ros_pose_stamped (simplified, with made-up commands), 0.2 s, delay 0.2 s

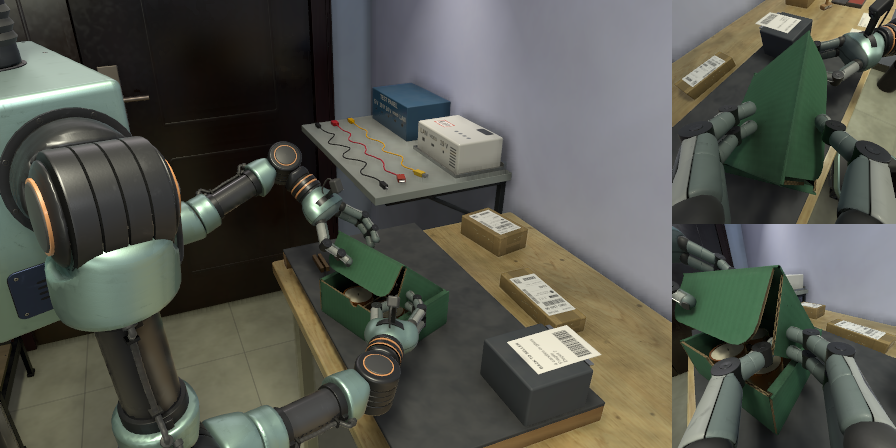R 578 -104 158, 83 55 -7, 55 -83 1, 3, tips 0 -10 146, 12 10 148, -12 9 146. L 591 33 209, 21 -77 -61, -98 -19 -9, 65, tips 0 43 146, 12 -38 147, -12 -38 147. Base. Camera -39 -684 772, 55 69 -47, 77 -64 -3
right_pose: {position: {x: 0.5775, y: -0.1042, z: 0.1577}, orientation: {x: -0.700, y: -0.215, z: -0.653, w: 0.193}}
right_gripper: {position: 0.0027}
right_thumb: {thumb_x: 0.0000, thumb_y: -0.0100, thumb_z: 0.1455}
right_index: {index_x: 0.0115, index_y: 0.0104, index_z: 0.1478}
right_middle: {middle_x: -0.0115, middle_y: 0.0093, middle_z: 0.1463}
left_pose: {position: {x: 0.5909, y: 0.0327, z: 0.2087}, orientation: {x: 0.679, y: -0.586, z: 0.366, w: 0.248}}
left_gripper: {position: 0.0645}
left_thumb: {thumb_x: 0.0000, thumb_y: 0.0433, thumb_z: 0.1457}
left_index: {index_x: 0.0115, index_y: -0.0383, index_z: 0.1467}
left_middle: {middle_x: -0.0115, middle_y: -0.0384, middle_z: 0.1465}
base: {forward: 0.0000, left: 0.0000, turn_left: 0.000}

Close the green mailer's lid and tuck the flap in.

right_pose: {position: {x: 0.5775, y: -0.1041, z: 0.1576}, orientation: {x: -0.701, y: -0.217, z: -0.650, w: 0.197}}
right_gripper: {position: 0.0000}
right_thumb: {thumb_x: 0.0000, thumb_y: 0.0013, thumb_z: 0.1400}
right_index: {index_x: 0.0115, index_y: 0.0027, index_z: 0.1453}
right_middle: {middle_x: -0.0115, middle_y: -0.0023, middle_z: 0.1415}
left_pose: {position: {x: 0.5964, y: 0.0332, z: 0.2034}, orientation: {x: 0.680, y: -0.586, z: 0.366, w: 0.245}}
left_gripper: {position: 0.0526}
left_thumb: {thumb_x: 0.0000, thumb_y: 0.0362, thumb_z: 0.1452}
left_index: {index_x: 0.0115, index_y: -0.0333, index_z: 0.1467}
left_middle: {middle_x: -0.0115, middle_y: -0.0334, middle_z: 0.1465}
base: {forward: -0.0002, left: 0.0000, turn_left: 0.000}
